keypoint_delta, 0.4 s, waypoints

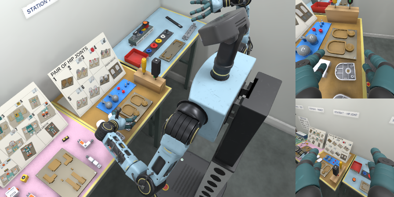R 213 635 1045, -95 29 8, 6 -7 100, 112, tips 19 -66 131, 19 66 131, -19 66 131, -19 -66 131. L -115 1075 722, 36 57 74, 90 0 -43, 86, tips 19 51 131, 19 -52 131, -19 -52 131, -19 52 131. Base. Camera 1155, 0 79 62, 100 0 0

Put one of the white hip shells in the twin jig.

R500500500500500500500500500 L503511499470501515525501487t500481499i500527499m500527499r500473499 B500500500
